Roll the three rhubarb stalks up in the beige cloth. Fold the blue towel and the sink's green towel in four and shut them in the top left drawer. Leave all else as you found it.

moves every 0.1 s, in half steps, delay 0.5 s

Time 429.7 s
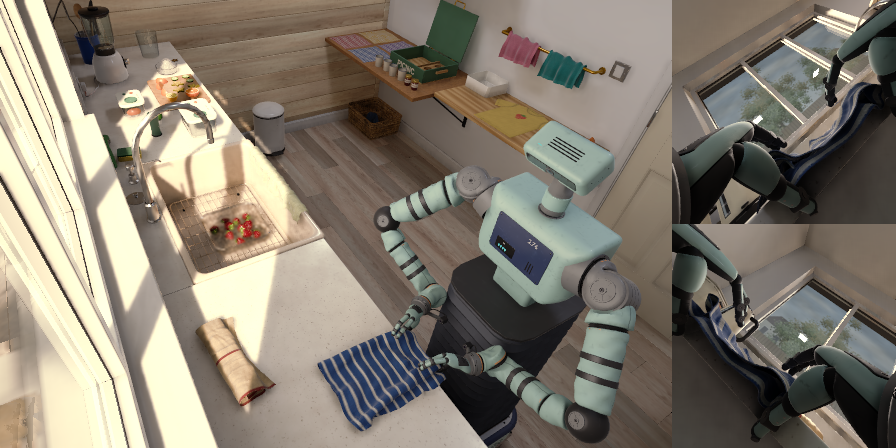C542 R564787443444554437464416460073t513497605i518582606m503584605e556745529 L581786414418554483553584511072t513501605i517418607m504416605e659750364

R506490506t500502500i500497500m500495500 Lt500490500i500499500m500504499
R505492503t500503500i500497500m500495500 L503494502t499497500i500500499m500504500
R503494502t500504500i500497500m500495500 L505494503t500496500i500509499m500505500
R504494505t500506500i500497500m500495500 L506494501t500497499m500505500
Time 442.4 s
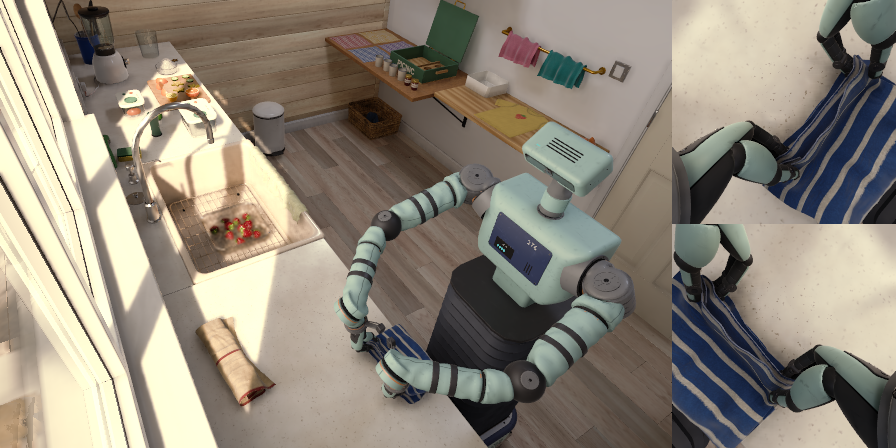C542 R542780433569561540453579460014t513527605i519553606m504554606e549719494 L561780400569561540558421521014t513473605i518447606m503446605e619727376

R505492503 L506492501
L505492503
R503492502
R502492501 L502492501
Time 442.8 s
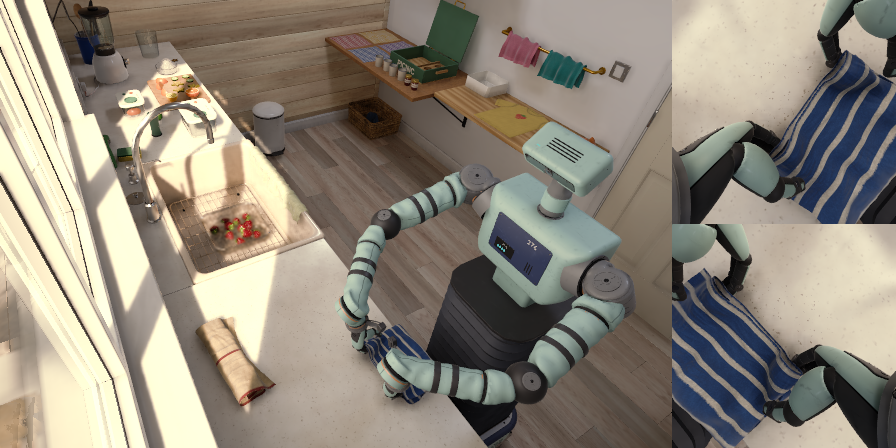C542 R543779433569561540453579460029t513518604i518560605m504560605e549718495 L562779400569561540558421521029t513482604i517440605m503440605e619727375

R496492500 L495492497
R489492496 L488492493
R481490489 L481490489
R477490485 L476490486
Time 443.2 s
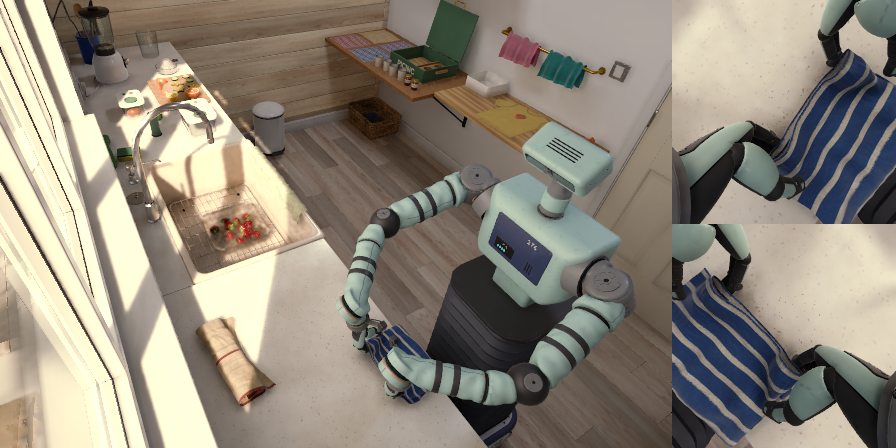C542 R543778434569561540453579460028t513519604i518560605m504560605e549718495 L563778400569561540558421521028t513481605i518440605m503441605e620727375

R477490487 L479488488
R484486491 L487486490
R494482499497500505500 L496482495497500505500
R500478504495500509500 L504478497495502509500
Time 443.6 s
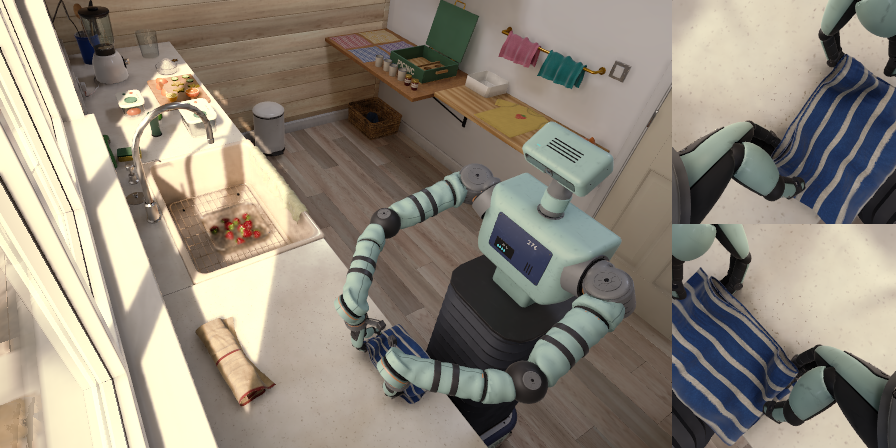C542 R541777433569561540453579460028t513519604i518560605m504560605e550717492 L560777399569561540558421521028t513481605i518440605m503441605e617725377

R501472510492498514500 L509472496492502514500
R500468512489496519500 L509468496488502518500
R499466513487496523500 L511466492486504522500
R498464515485496526500 L512464491485504526500
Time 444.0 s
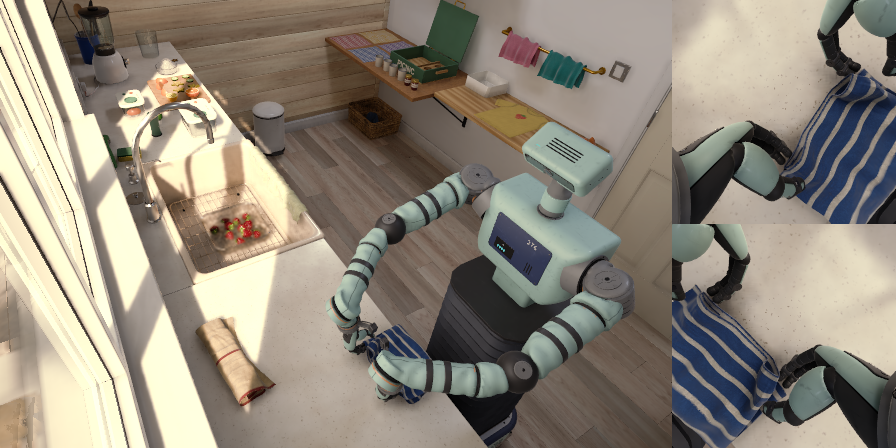C542 R536775430569561540453579460028t513519604i518560605m504560605e551716488 L556775396568561540558421521028t513481605i518440605m503441605e614723379

R498462515484496528500 L512462491484504528500e535502467
R500462516484496528500 L514462492483506527500
R500464516485496526500 L514464492484506525500
R498468515486496524500 L512468491486504524500
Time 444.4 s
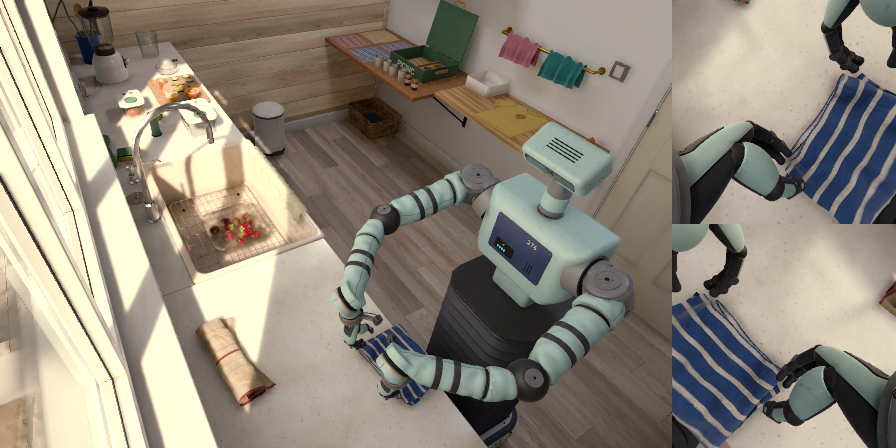C542 R536770431559572536444569454028t513519604i518560605m504560605e546712498 L557770395561572533567431526028t513481605i518440605m503441605e620722371

R498472512488496521500 L508472493488504521500
R499476511492496518500 L507478495489504515500
L506486497495502509500
R501494503499500502500
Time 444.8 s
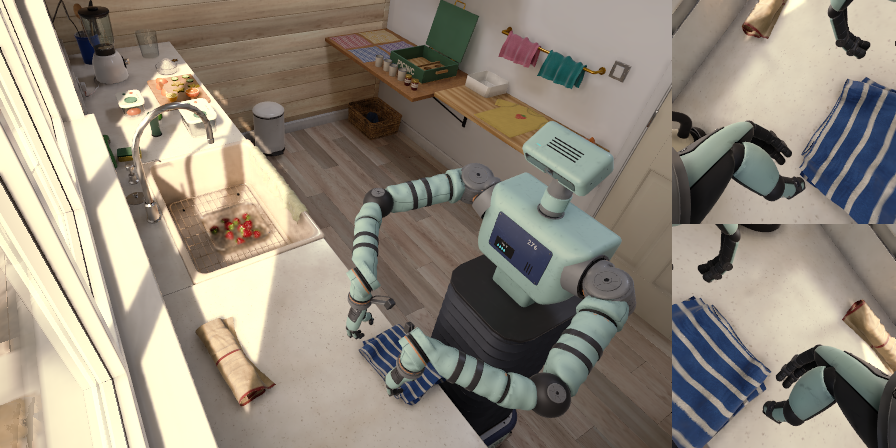C542 R534762434541587528433550445028t513519604i518560605m504560605e542707510 L559762392545587521581451530028t513481605i518440605m503441605e628721363

hold
hold
hold
B500496500
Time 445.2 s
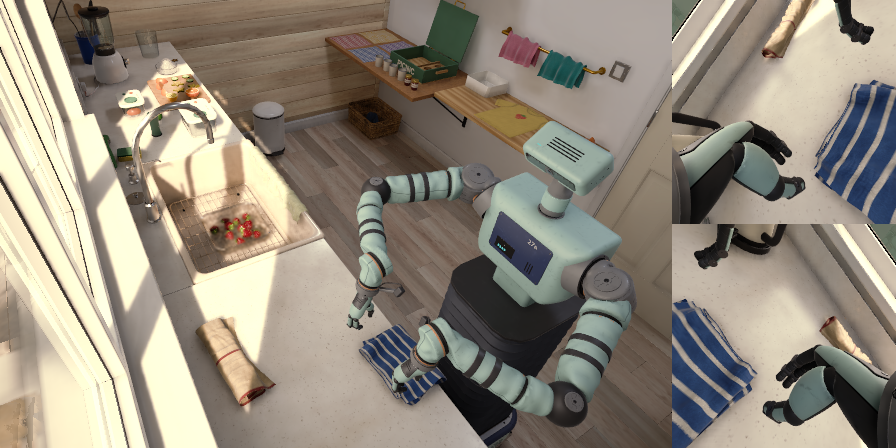C542 R533757436526594522428534440028t513519604i518560605m504560605e541705516 L560758390532594512588466532028t513481605i518440605m503441605e633721360

B499489500
B499481500
B499473500
B498465500
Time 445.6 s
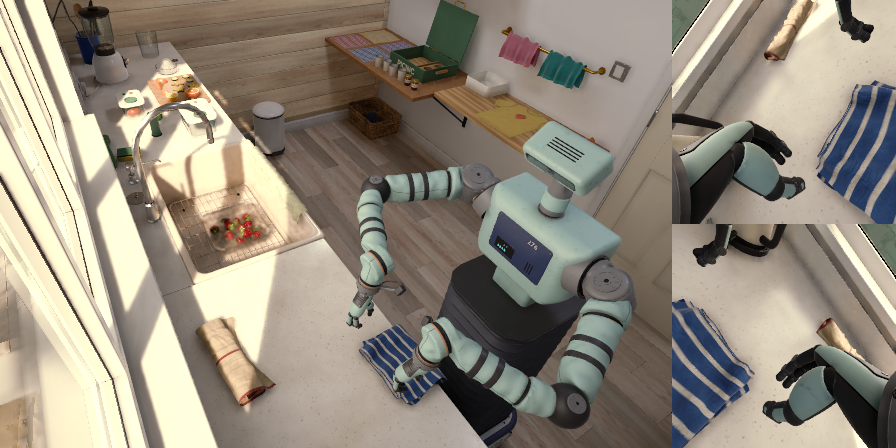C542 R533757436526594522428534440028t513519604i518560605m504560605e541705516 L560757390532594512589466532028t513481605i518440605m503441605e633721360

B497458500
B497453500
B497447501
B497442501
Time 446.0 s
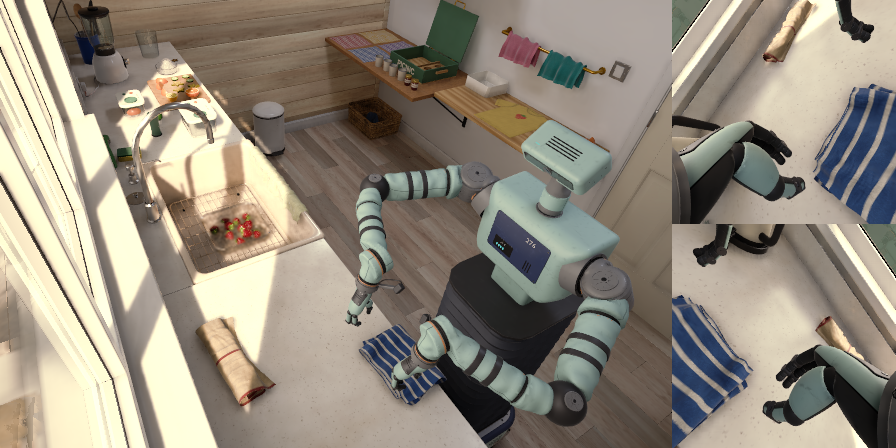C542 R531757441526594523428534440028t513519604i518560605m504560605e538705523 L558758394532594512589466531028t513481605i518440605m503441605e629721367

R501498503 B497438500
B497435500
B496433500
B496432500
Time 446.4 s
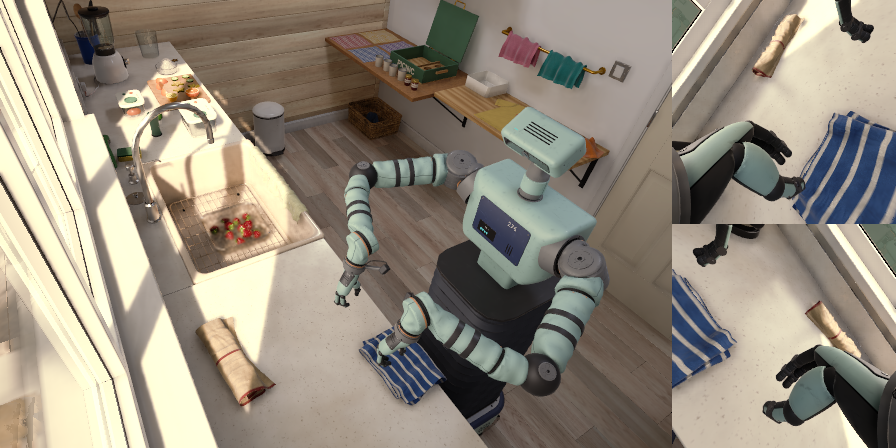C542 R522757459526594522428534440028t513519604i518560605m504560605e529705542 L549757413532594512589466532028t513481605i518440605m503441605e620721385

B496431500
B496431501
B496432501
B497435500
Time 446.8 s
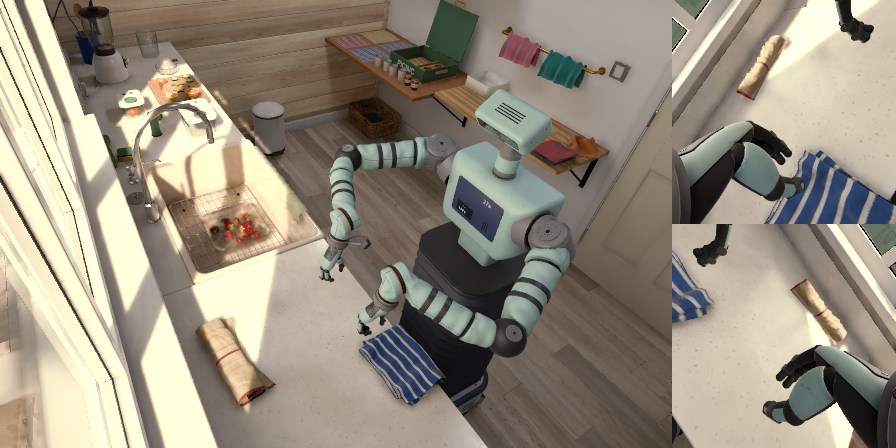C542 R510757484526594522428534440028t513519604i518560605m504560605e516705567 L537758438532594512588466532028t513481605i518440605m503441605e608721411

B497438500
B497442500
B497447500
B497452500
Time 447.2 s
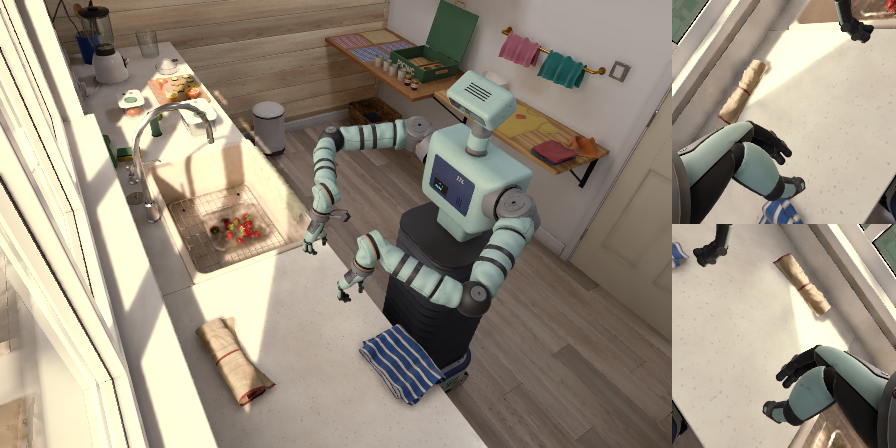C542 R496757512526594522428534439028t513519604i518560605m504560605e503705595 L523757466532594512588466532028t513481605i518440605m503441605e595721439

B498459500
B498466500
B498473501
B499480501
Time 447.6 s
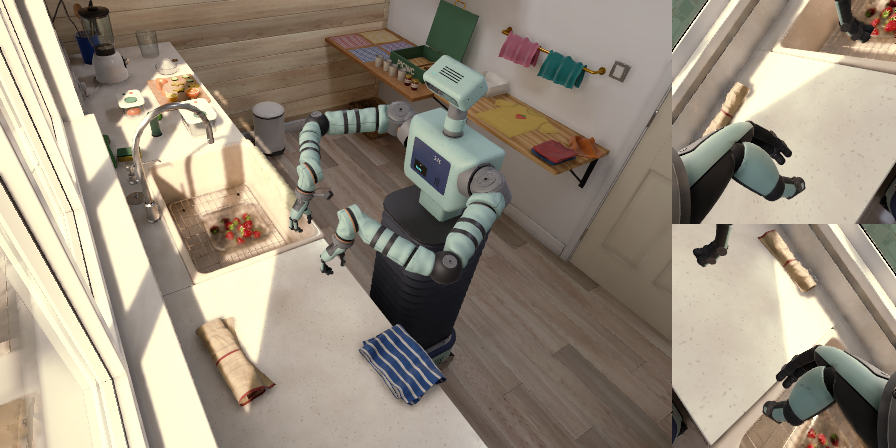C542 R484757537526594522428534439028t513519604i518560605m504560605e491705618 L511757490532594512588466532028t513481605i518440605m503441605e583721462

B500488500
hold
hold
hold
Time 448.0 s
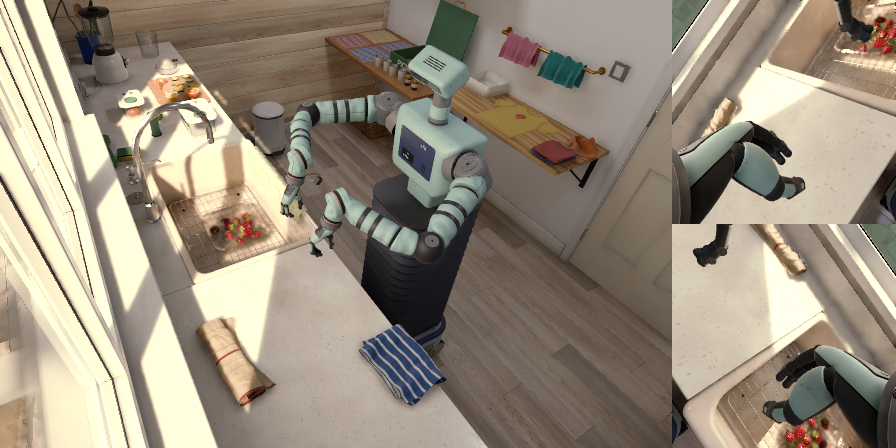C542 R476757552526594522428534439028t513519604i518560605m504560605e484705632 L503757506532594512588466532028t513481605i518440605m503441605e576721476

hold
hold
hold
B500498500
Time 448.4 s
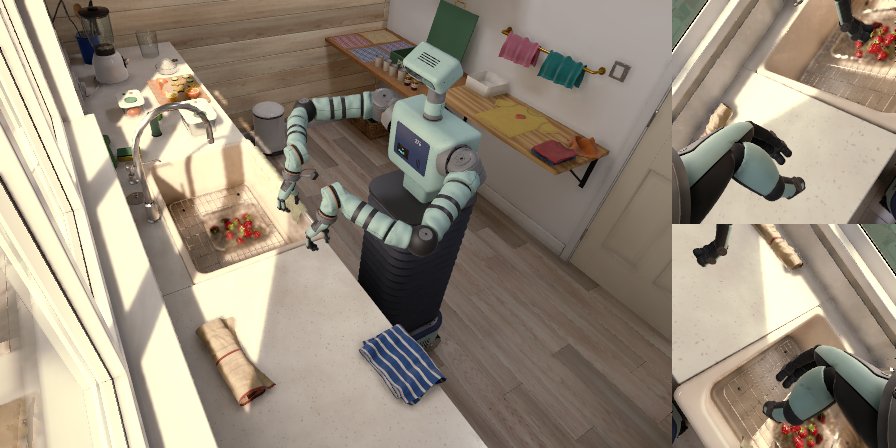C542 R474757556526594522428534439028t513519604i518560605m504560605e483705635 L501757510532594512588466532028t513481605i518440605m503441605e575721479

B501489501
B503475502
B504461503
B505454503
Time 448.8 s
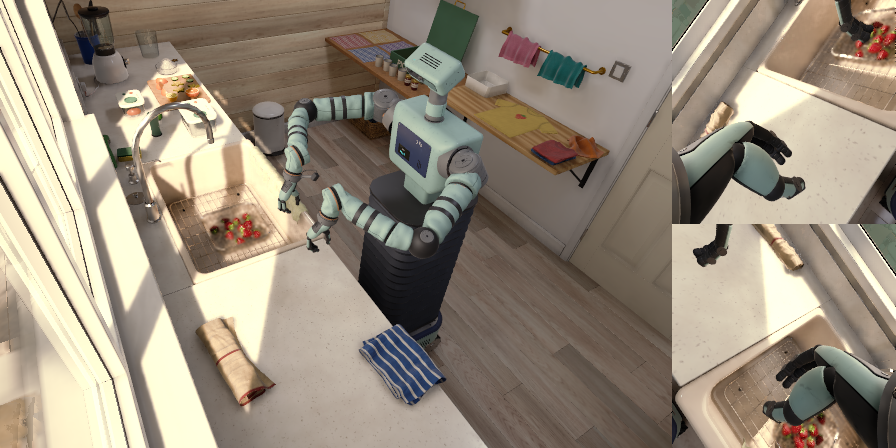C542 R475757555526594522428534439028t513519604i518560605m504560605e483705635 L502757509532594512588466532028t513481605i518440605m503441605e575721479

B505455503
B504464502
B502479501
hold
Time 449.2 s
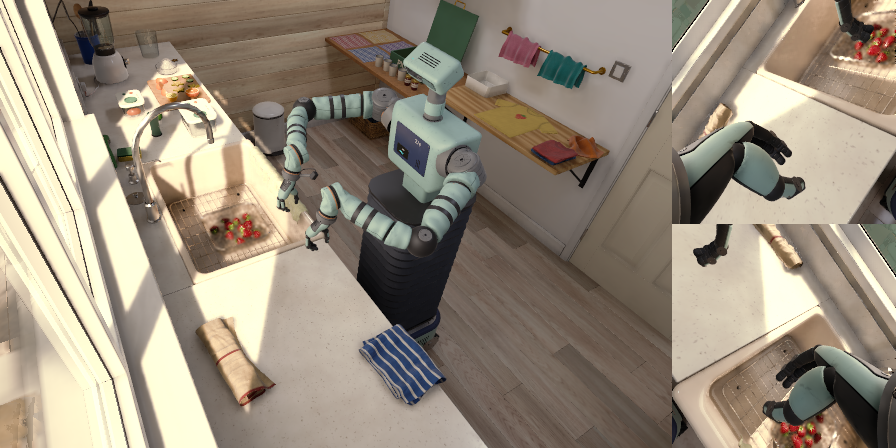C542 R472757559525594523428534439028t513519604i518560605m504560605e476705643 L499758513531594513588466532028t513481605i518440605m503441605e569721488

hold
hold
hold
hold
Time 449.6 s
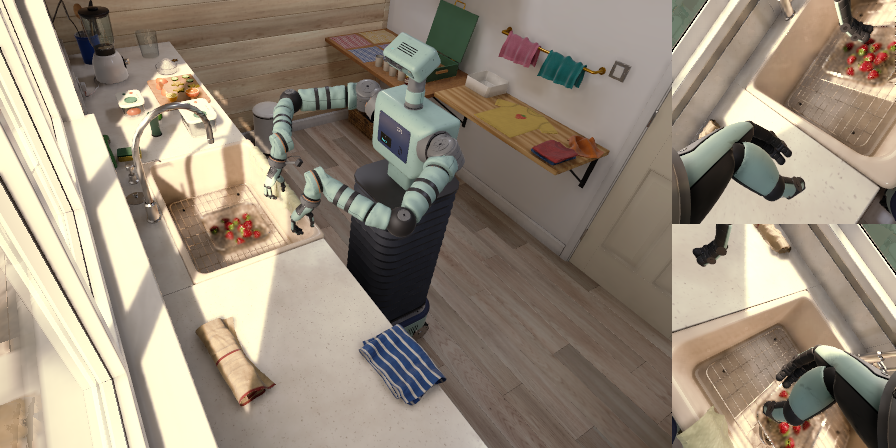C542 R458758577527594522429534438028t513519604i518560605m504560605e467705654 L486757531533594511588466533028t513481605i518440605m503441605e561721500

hold
hold
hold
hold
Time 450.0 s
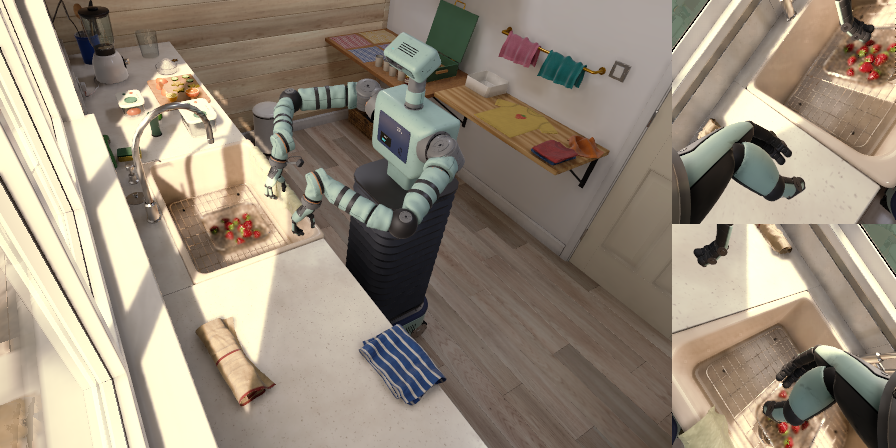C542 R462757573525594523429534439028t513519604i518560605m504560605e467705654 L489758527531594513588466533028t513481605i518440605m503441605e561721499

hold
R504502525497502505500t500494500i500506500m500506500 L497504512509496501500t500501500i500499500m500499500
R506506554493506508500t500489500i500511500m500511500 L488512528517494498500
R505508570492506509500t500490500 L485518538522492499500
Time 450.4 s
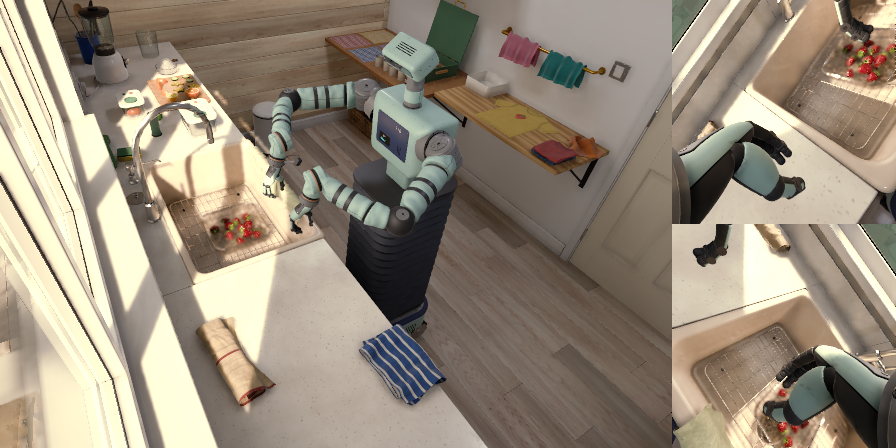C542 R460758576526594522429534438028t513519604i518560605m504560605e467705655 L487757530532594512588466533028t513481605i518440605m503441605e561721500

R506510577491506511500 L484520539525490501500
R510512578491508511500 L485522538528490500500
R512510574491508511500 L488524537528490500500
R511510569491508511500 L488528537525490501500
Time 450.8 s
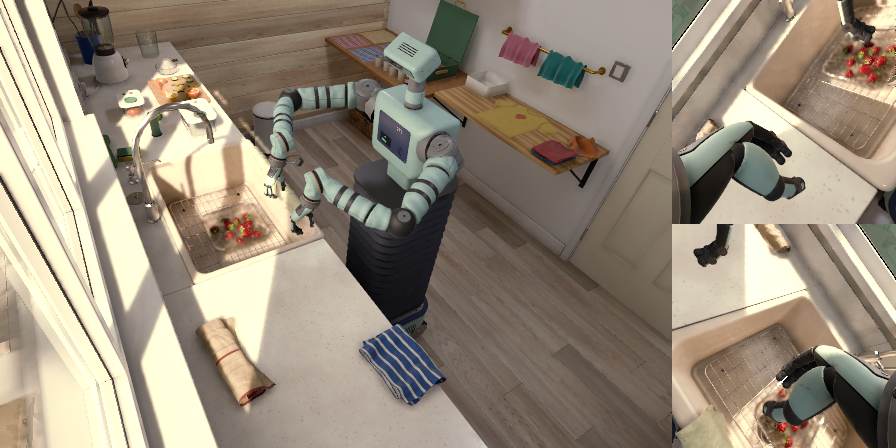C542 R461758578524595521427531439033t513517604i518562605m504562606e467705661 L487759530532593518587464533029t513482605i518440605m503440605e560722501

R509510563494506510500 L486528536522490501500
R510508554496506507500 L489530535521490500500
R510508547496506507500 L491534536519492499500
R510508543496504507500 L493538535518492501500
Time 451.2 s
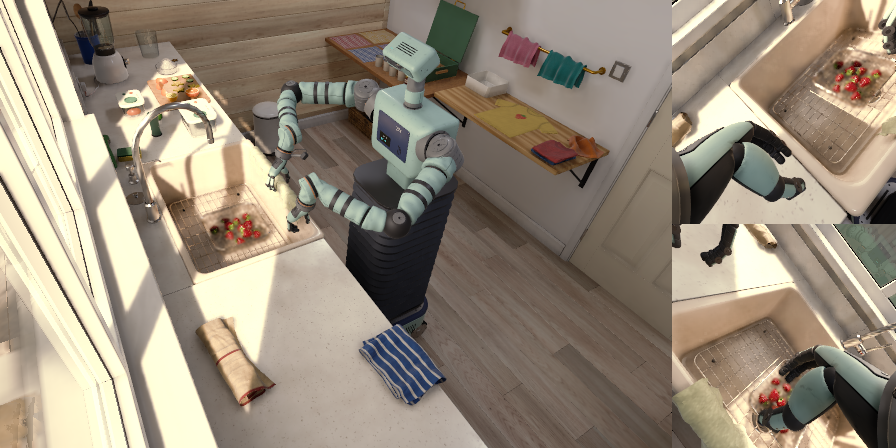C542 R462761595516598512422521441049t513508604i518570605m504571605e469705680 L483764540531587538585457531030t512482605i518439605m503440605e559728505

R511506541497504505500 L495540536518490501500
R510504538497504505500 L495544536516490500500
R510504538497504505500 L497546537513490501500
R509504536497504505500 L498546536513490501500
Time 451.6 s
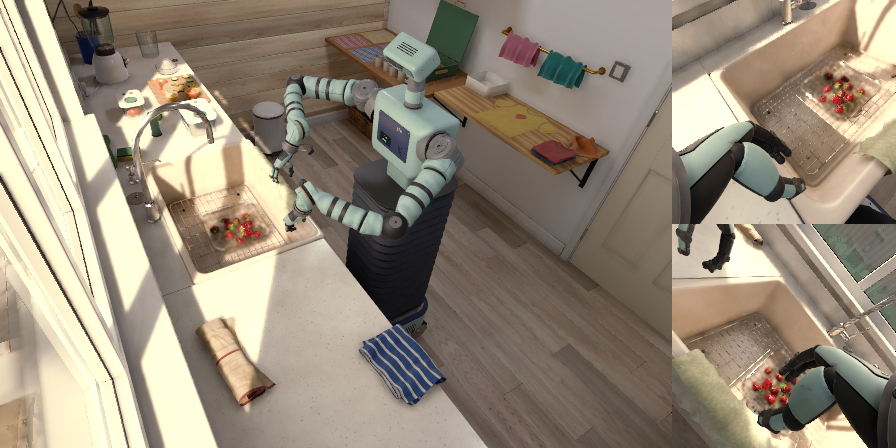C542 R463764608510599506418512444050t513508604i518570605m504571605e474705693 L480771548528580554582451530030t512482605i518439605m503440605e558735509

R509504533497504505500 L496544535513492501500
R510504531498504503500 L497542533513492501500
R510504527498502503500 L499536530512492500500
R508504523500502504500 L499532525510494499500
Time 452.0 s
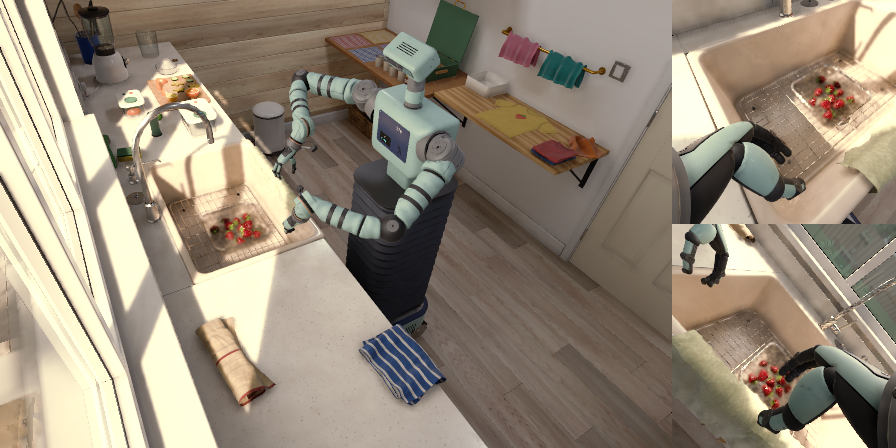C542 R465766617505600503416506447050t513508604i518570605m504571605e478704702 L478781557524572565580447529030t512482605i518439605m503440605e559743515

R508502518501502503500 L500526521507496500500
R506498510499502502500 L501512510504496500500
L502502501
hold
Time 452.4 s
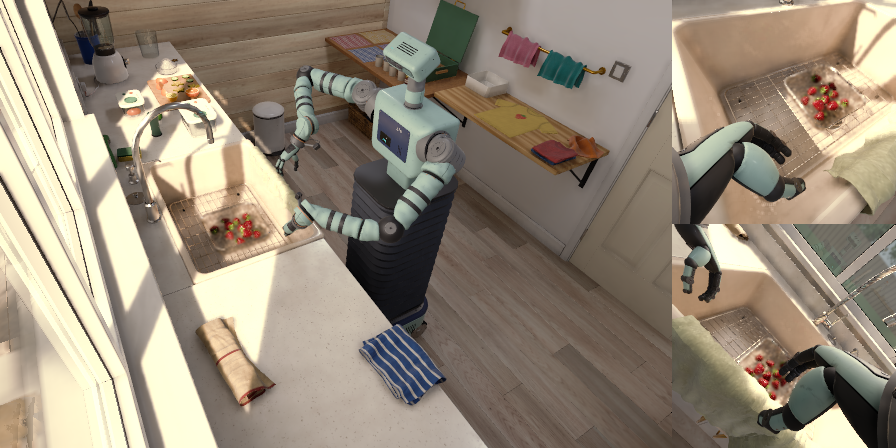C542 R466767624502600501414502449050t513508604i518570605m504571605e483702709 L476791565519564574578444528030t512482605i518439605m503440605e559749521

L503496499
L504496500
R503498499 L506502506
L507508508
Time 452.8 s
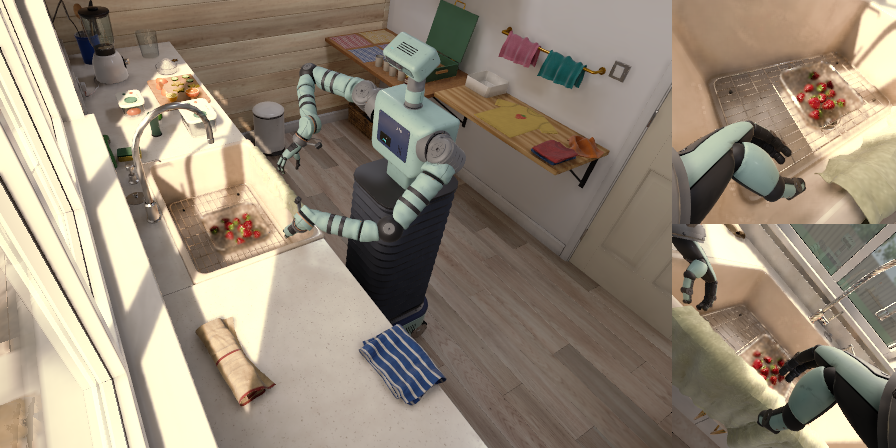C542 R467768628500600500413500450050t513508604i518570605m504571605e484701711 L476795569517561578577442528030t512482605i518439605m503440605e559751524

L508512509
L509512512
L509512512
L506510513
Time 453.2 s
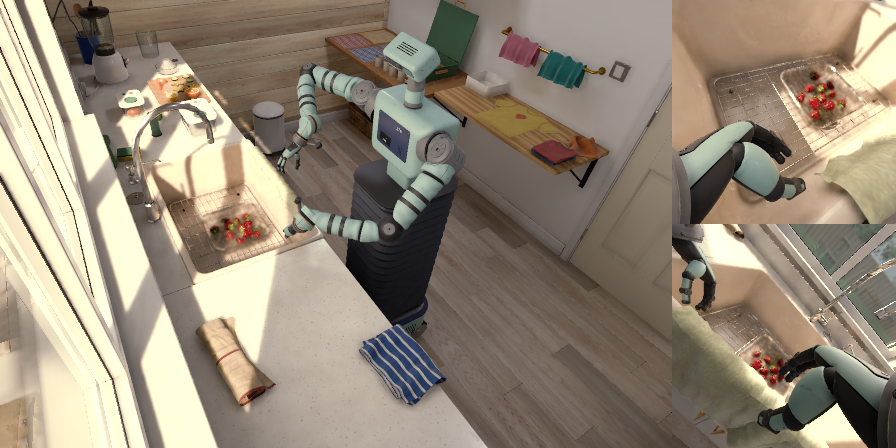C542 R467768627500600500413500450050t513508604i518570605m504571605e484701711 L476796569517561578577443528030t512482605i518439605m503440605e560752524

L503504515
L497500517
L493498517
L492496518
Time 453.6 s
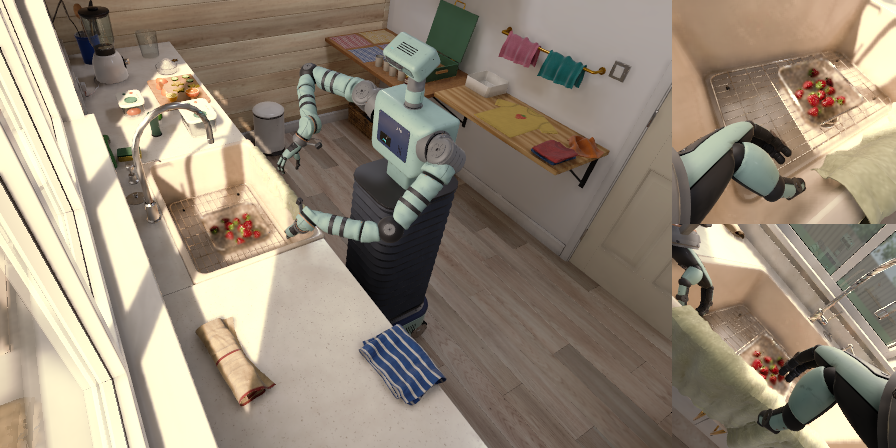C542 R467768627500600500413500450050t513508604i518570605m504571605e484701711 L477799572517561577577443528030t512482605i518439605m503440605e560753526

L493498517
L494498518
L493494517
L493490512
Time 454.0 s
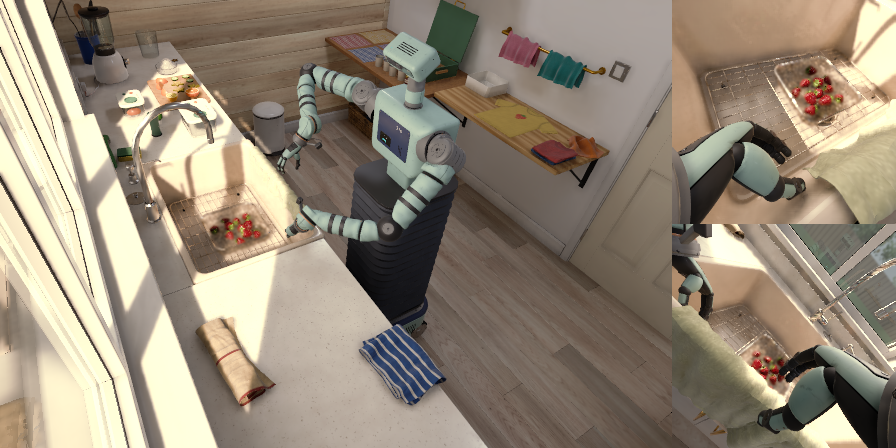C542 R467768627500600500413500450050t513508604i518570605m504571605e484701711 L476800575517561578577443528030t512482605i518439605m503440605e559754528

L493488512
L493488512
hold
hold
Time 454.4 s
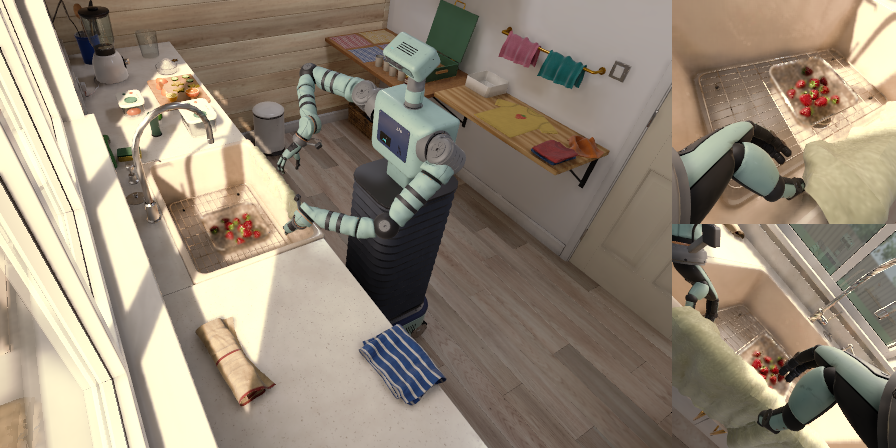C542 R467768627500600500413500450050t513508604i518570605m504571605e484701711 L474800579517561577577443528030t512482605i518439605m503440605e556753531

hold
hold
hold
hold
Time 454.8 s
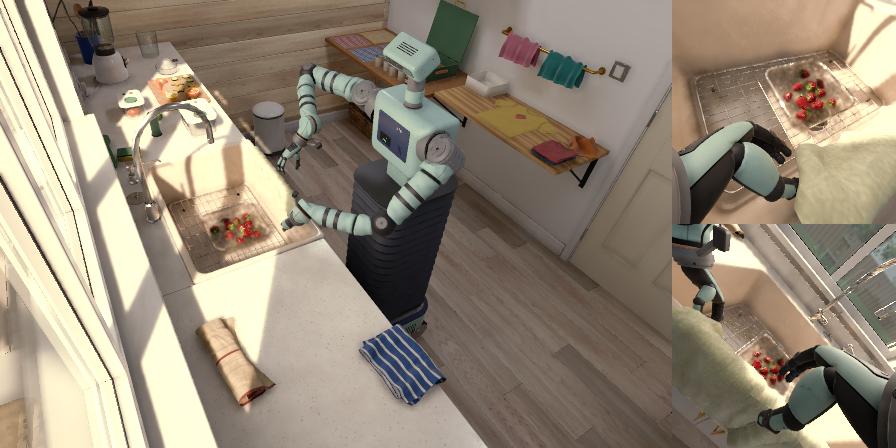C542 R467768627500600500413500450050t513508604i518570605m504571605e484701711 L472799582517561577577443528030t512482605i518439605m503440605e555752532

hold
L499496497498502508500t500502500i500498500m500498500
L496494495497502517500m500497500
L496492495496500519500t500503500i500497500m500496500
L495492497495500520500m500498500
L495492497495502520500t500504500i500496500m500497500
L495492497496502519500t500502500i500498500
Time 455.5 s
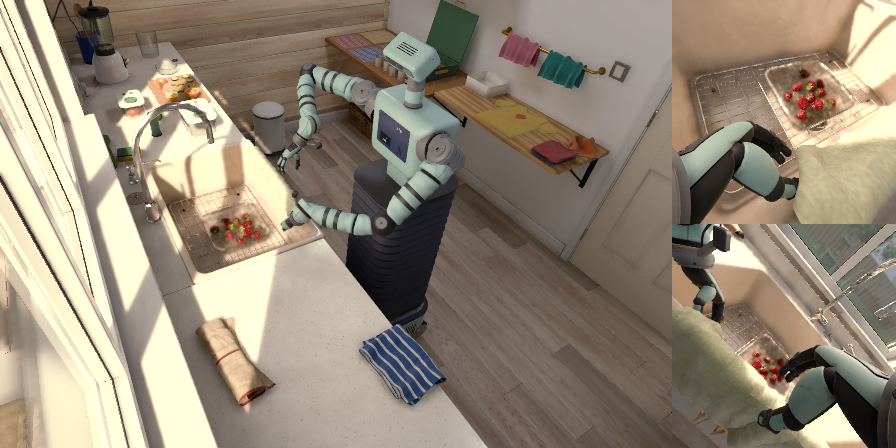C542 R467768627500600500413500450050t513508604i518570605m504571605e484701711 L472799581516562577578445528031t512483605i518439605m503439605e555752532

L495492497496502519500t500504500i500496500m500496500
L495492497496500519500
L496490500497500521500
L497490501495502525500
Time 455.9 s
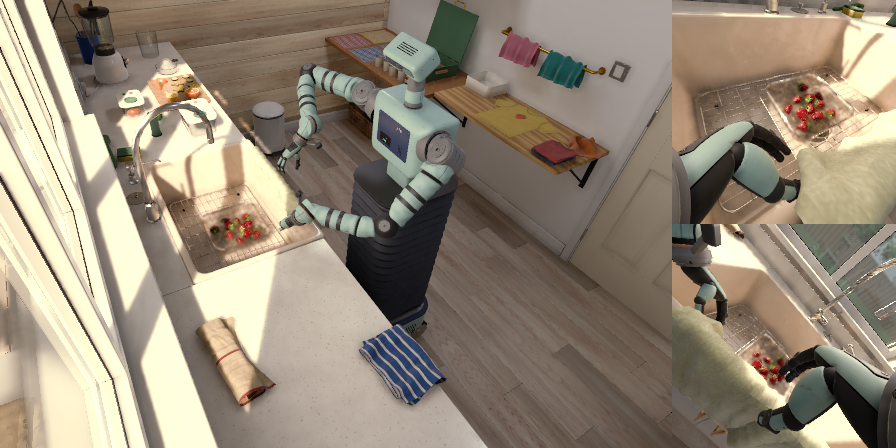C542 R467768627500600500413500450050t513508604i518570605m504571605e484701711 L470798580507566575586458529037t512485605i518436605m503436605e558755531

L499488502495504525500
L501488503496502523500
L500488504496502523500
L498488503495502525500
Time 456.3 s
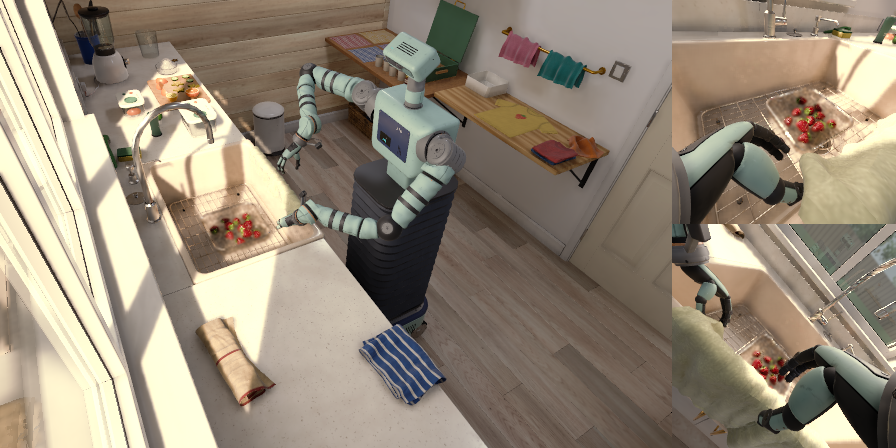C542 R467768627500600500413500450050t513508604i518570605m504571605e484701711 L468797580498569573591472529044t512489605i518432605m503432605e561757531

L501488503495502525500
L501490503496502523500
L501490503496502523500
L501488503496502523500
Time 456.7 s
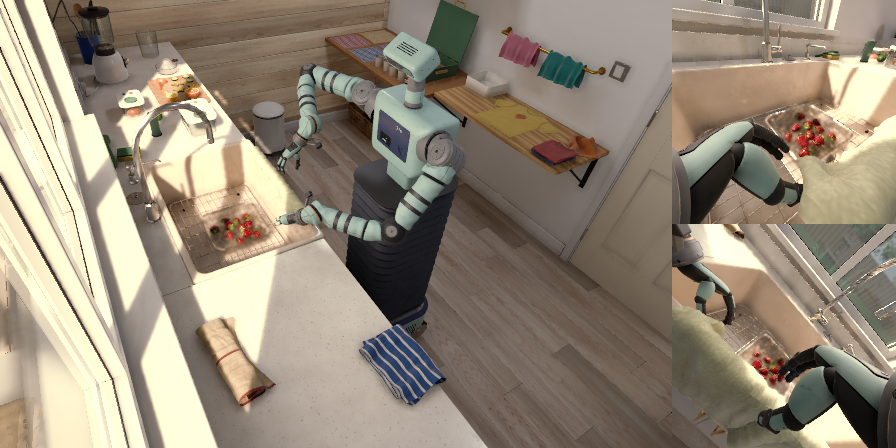C542 R467768627500600500413500450050t513508604i518570605m504571605e484701711 L467795581486570570596491528044t512489605i518432605m503432605e565760531

L501492503498502515500
hold
hold
hold
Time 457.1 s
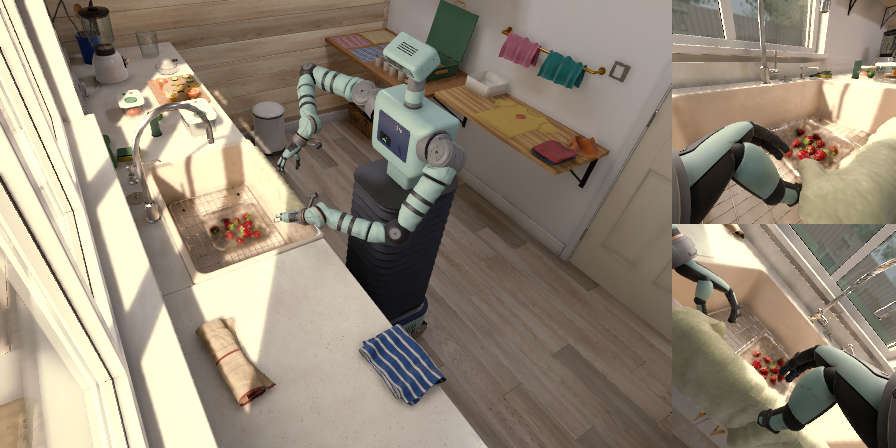C542 R467768627500600500413500450050t513508604i518570605m504571605e484701711 L466793581475570567596509526044t512489605i518432605m503432605e569762532

L502494501494506506500t501501500
L501492503488514512500i500499500m500499500
L502492504487516514500
L502490504490516513500t500501500
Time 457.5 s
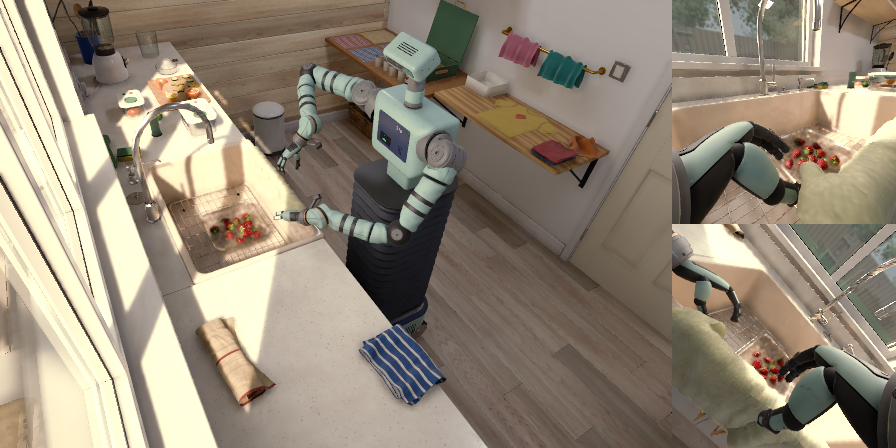C542 R467768627500600500413500450050t513508604i518570605m504571605e484701711 L465792582471568567595516525044t512489605i518432605m503432605e570763532

L501490505490518513500
L503490506487518514500t500501500i500499500m500499500
L504492505487516514500
L503492506488516512500t500501500i500499500
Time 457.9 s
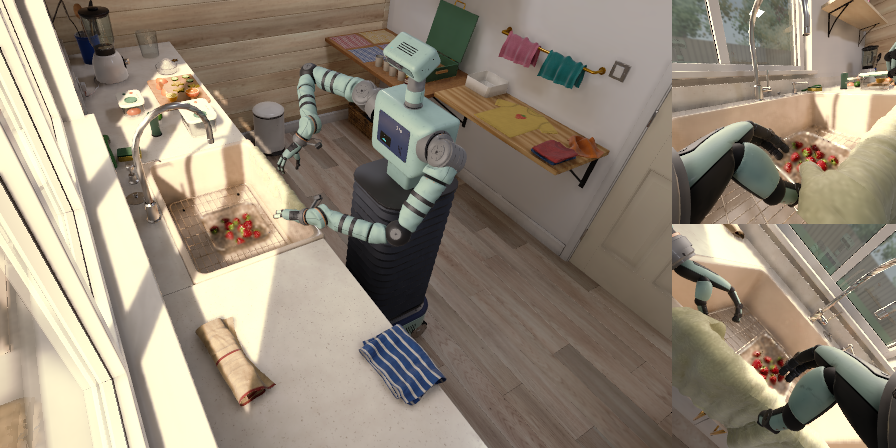C542 R467768627500600500413500450050t513508604i518570605m504571605e484702711 L465791582471571564596524516046t513490605i518431605m503431605e568760529

L501490505488516512500t500501500
L503490506489516515500i500499500m500499500
L506492506489516515500t500501500
L506492506488518512500
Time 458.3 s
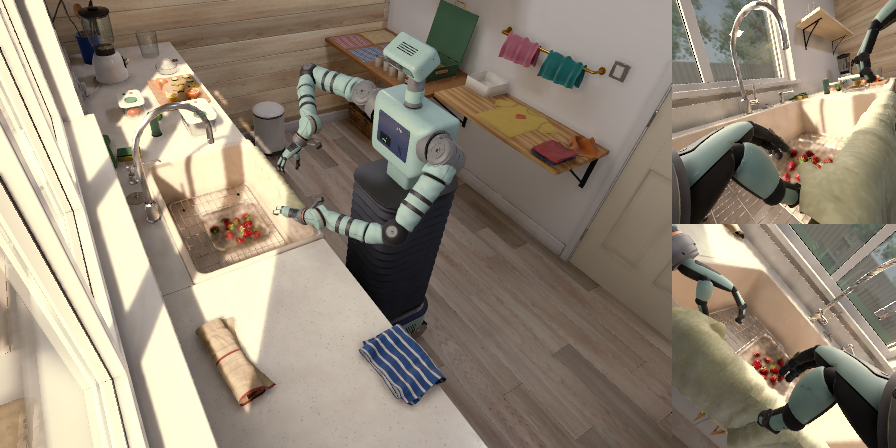C542 R467768627500600500413500450050t513508604i518570605m504571605e484701711 L465790584472574562594535501047t513490605i518431605m503431605e564754523

L505492507490518510500
L505492507490518510500
L505492507489520507500i500501500
L506492506489520507500t500499500
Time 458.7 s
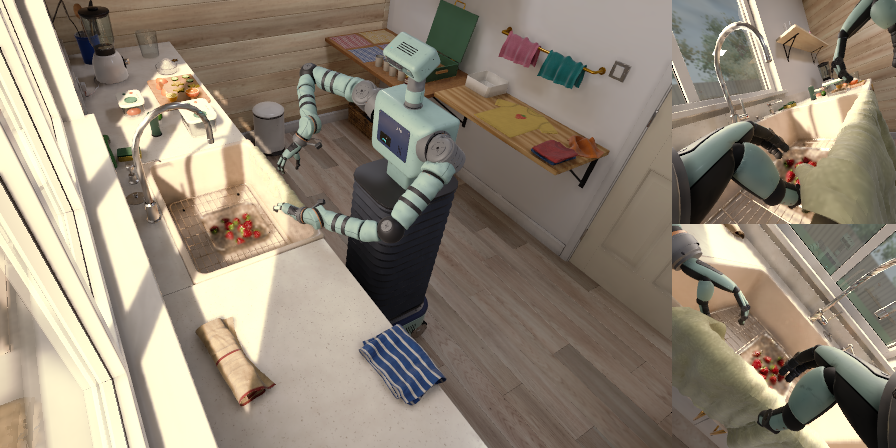C542 R467768627500600500413500450050t513508604i518570605m504571605e484701711 L465789585471576558589544487049t513491605i518430605m503430605e558746519

L508494507489520507500m500501500
L508494507491520508500t500499500m501500500
L506494506491520508500t500495500i500503500m500502500
L508494507489520507500t500499500i500501500
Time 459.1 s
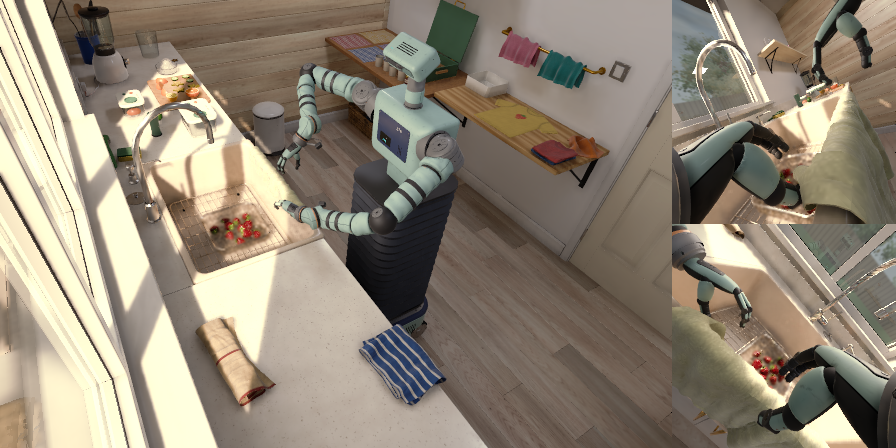C542 R467768627500600500413500450050t513508604i518570605m504571605e484701711 L466788586474579556582548470049t513492605i518430605m503430605e548732517

L508494507489520507500t500494500i500504500m500503500
L506494506490520510500t500500499i500501500m500501500
L507494508490520510500t500501500i500499500
L508496507491518508500i500498500
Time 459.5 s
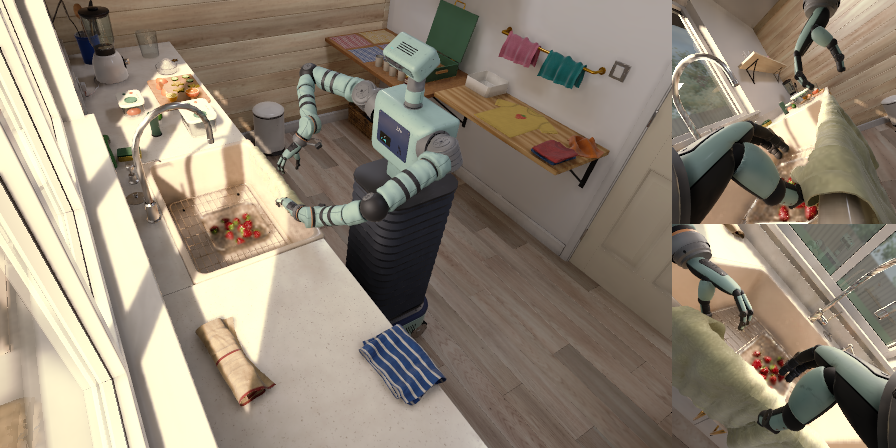C542 R467768627500600500413500450050t513508604i518570605m504571605e484701711 L466788588477581553573551455047t513490605i518431605m503430605e542722520

L505496503494510503500i500499500
L504496500497504501500
hold
hold
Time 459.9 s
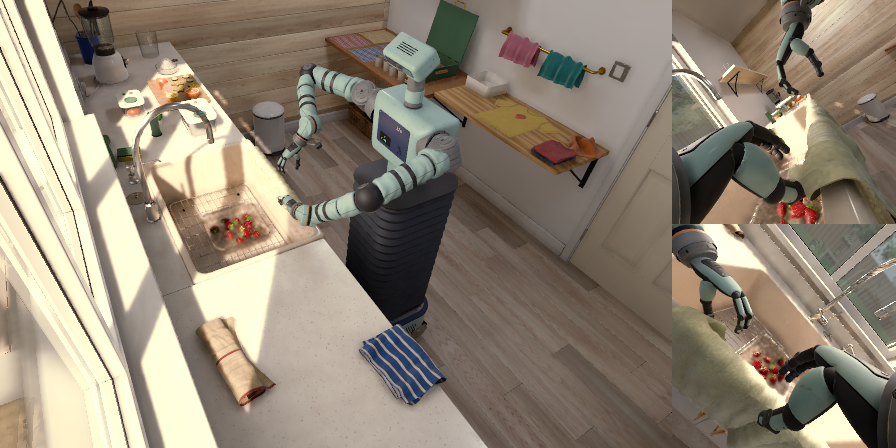C542 R467768627500600500413500450050t513508604i518570605m504571605e484701711 L467787589479584550562551440042t513488604i518433605m503432605e537716523

hold
hold
L503498502496502495500
L503500502490502490500t500499500
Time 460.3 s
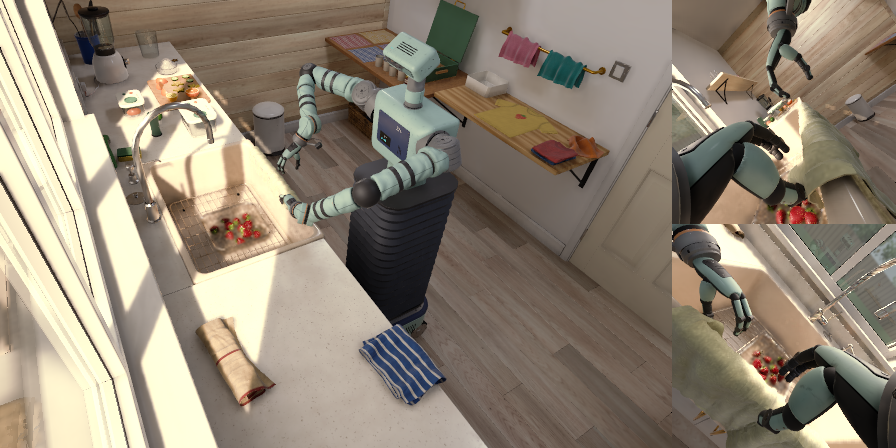C542 R467768627500600500413500450050t513508604i518570605m504571605e484701711 L468787589480585548558550435045t513490605i518432605m503432605e536715525

L503502502488502488500
L504502505489504487500
L503502502489504487500i500501500m500501500
L503500502488502488500
L505500503488502488500
L506502501488502488500t500497500i500503500m500503500
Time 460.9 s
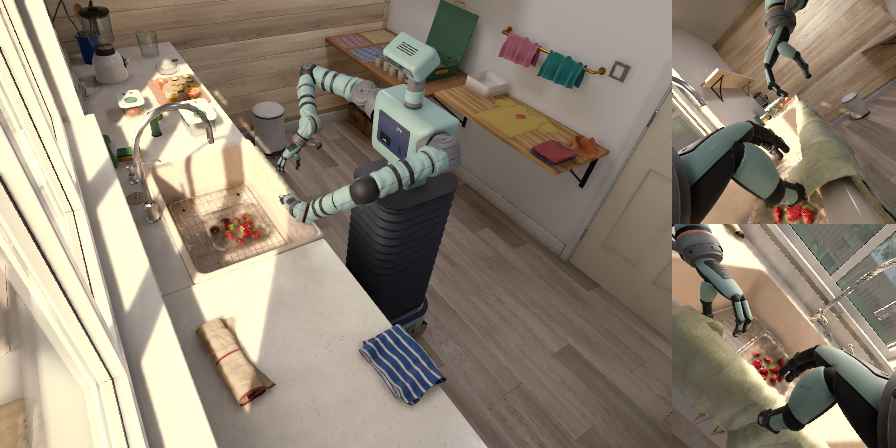C542 R467768627500600500413500450050t513508604i518570605m504571605e484701711 L468788590485588544559544433045t513489605i518432605m503432605e534711528

L505500499492502493500t500496500m500501500e493492517
L507498495t501488498i500507499m500504499
L507498495t500496500i500504500m500504500
L506498494500500500500t500496500i500503500m500503500e504506493
